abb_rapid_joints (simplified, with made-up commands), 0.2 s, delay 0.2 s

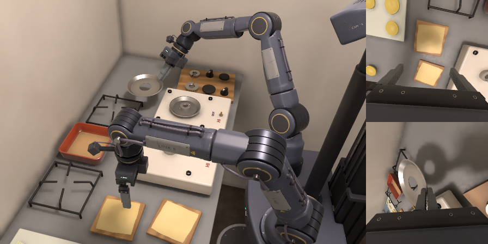R joints 38 28 8 75 22 59 2, 559 -415 106, 48 44 -76, -55 -52 -65, 3. L joints -17 29 -9 69 -16 86 11, 525 202 190, 0 0 -100, 0 -100 0, 110. Torso joints 452. Base. Camera 331 791 1008, 8 -72 -68, -99 -14 3
T_ROB_R: MoveAbsJ [37.6,27.8,8.1,74.9,22.1,58.8,1.8], v10, fine, tool0;
T_ROB_R: g_MoveTo 3.2;
T_ROB_L: MoveAbsJ [-16.6,29.0,-8.6,68.8,-15.7,85.9,10.5], v10, fine, tool0;
T_ROB_L: g_MoveTo 110.0;
Set_torso [451.8];
Set_base [0.0,0.0,0.0];

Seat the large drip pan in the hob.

T_ROB_R: MoveAbsJ [32.9,14.6,11.4,96.9,24.7,50.1,2.1], v500, fine, tool0;
T_ROB_R: g_MoveTo 0.0;
Set_base [-0.2,0.0,0.0];
